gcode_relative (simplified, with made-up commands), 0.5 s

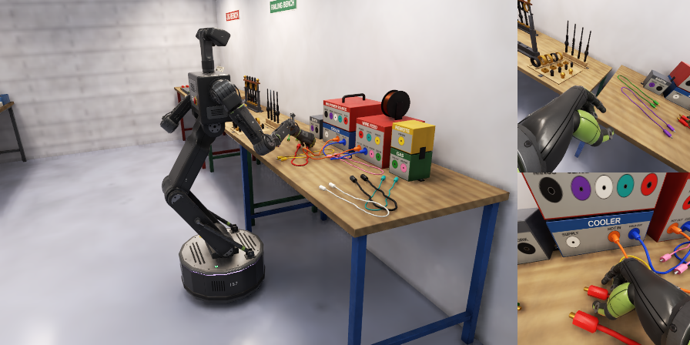R 574 -25 826, 29 53 -80, 87 -49 -1, 23, tips 15 20 124, 15 73 125, 6 43 74, -10 40 66, -22 39 59. L 163 443 969, 54 -61 -58, -75 -67 0, 19, tips 14 -23 124, 15 -71 125, 6 -43 74, -10 -40 66, -21 -39 59. Base. Camera -401 -1980 1457, 30 89 -34, 94 -33 -5

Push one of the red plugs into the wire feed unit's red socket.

T1 G91 G1 X0.5 Y0.5 Z-12.5 A0.0 B0.0 C0.0 S22.8
T2 G91 G1 X0.0 Y0.0 Z0.0 A0.0 B0.0 C0.0 S18.9
